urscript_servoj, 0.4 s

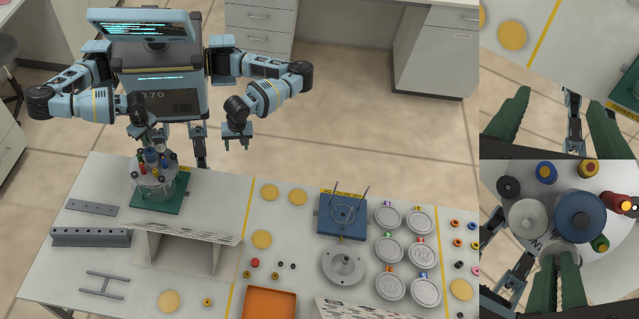R joints 125 27 -100 129 104 -78 50, 300 -73 290, 0 0 -100, 76 -65 0, 6. L joints 125 61 -96 120 -76 95 -120, 387 280 338, 0 0 -100, 1 -100 0, 60. Torso joints 487. Base. Camera 1319 226 1539, -59 4 -81, 7 100 0
servoj([2.1888, 0.4705, -1.7436, 2.2587, 1.8170, -1.3676, 0.8667]) # right
rq_move(240) # right
servoj([2.1797, 1.0618, -1.6734, 2.0943, -1.3180, 1.6586, -2.0995]) # left
rq_move(116) # left
set_torso([0.487])
set_base([0.000, 0.000, 0.0000])

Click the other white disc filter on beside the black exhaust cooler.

servoj([2.2127, 0.4668, -1.7504, 2.2554, 1.8376, -1.3632, 0.8607]) # right
rq_move(255) # right
servoj([2.1838, 1.0625, -1.6708, 2.0950, -1.3158, 1.6613, -2.0987]) # left
set_base([0.000, 0.000, -0.0001])
